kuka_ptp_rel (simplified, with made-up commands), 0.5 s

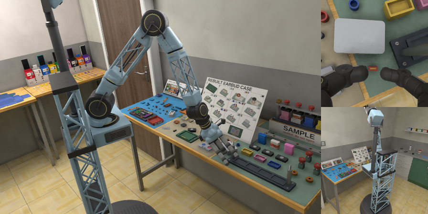R joints 25 38 -13 127 123 15 -56, 572 -339 33, 38 -15 -91, -17 -98 9, 18, tips 0 -22 158, 30 125 157, 0 19 160, -30 125 157. Torso joints 556. Camera -138 -1312 851, 34 85 -41, 90 -42 -12

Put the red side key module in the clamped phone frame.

PTP_REL {A1 -0.18, A2 0.40, A3 -0.15, A4 -0.03, A5 0.87, A6 0.28, A7 -0.75}
GRIP(18.5)
